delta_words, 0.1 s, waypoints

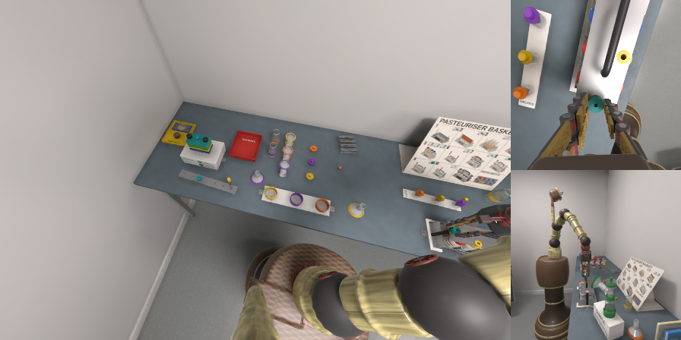R 794 760 142, 0 100 0, 4 0 -100, 26. Base. Camera 893, 0 88 47, 100 0 0

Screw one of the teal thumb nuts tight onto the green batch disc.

R right 2 up 1 cw 29 close 6 B500499500
